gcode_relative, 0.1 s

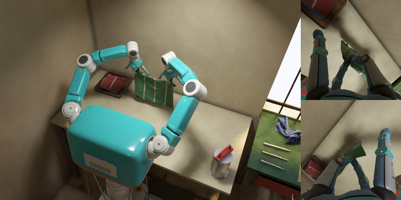R 548 -120 296, 25 -1 -97, -97 0 -25, 0, tips 0 -1 122, 83 0 119, 0 7 123, -75 0 122. L 548 113 295, 25 0 -97, 97 0 25, 0, tips 0 4 122, 80 0 120, 0 -9 122, -77 0 122. Base. Camera -716 -554 1460, 64 29 -71, 41 -91 0

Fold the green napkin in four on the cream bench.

T1 G91 G1 X-6.6 Y0.2 Z-1.0 A0.1 B0.8 C0.0 S0.4
T2 G91 G1 X-6.6 Y0.2 Z0.0 A0.1 B0.8 C0.0 S0.0
